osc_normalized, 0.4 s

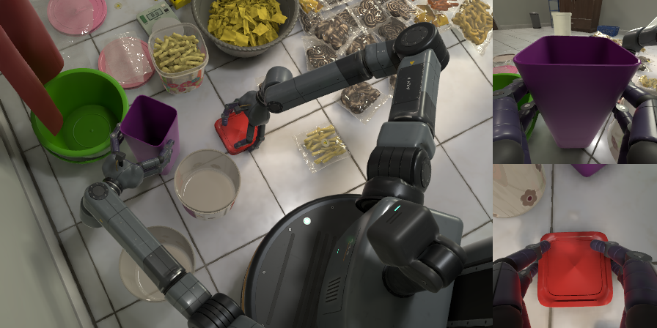R 469 -450 27, 36 35 -87, 71 -71 0, 68, tips 22 -51 176, 22 36 174, -22 75 175, -22 -77 175. L 686 -266 226, -13 -94 -30, -99 14 0, 120, tips 22 71 177, 22 -68 176, -22 -67 176, -22 69 176. Camera 334 192 1632, 4 -32 -95, -95 -29 6

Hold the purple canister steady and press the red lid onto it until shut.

[-0.002, -0.003, 0.035, 0.000, 0.000, 0.000, 0.12, 0.000, 0.000, 0.000, 0.000, 0.000, 0.000, 0.000, 0.000, 0.000, 0.000, 0.000, 0.000, 0.000, 0.000, 0.000, 0.000, 0.000, 0.000, -0.39, 0.000, 0.000, 0.000, 0.000, 0.000, 0.000, 0.000, 0.000, 0.000, 0.000, 0.000, 0.000]
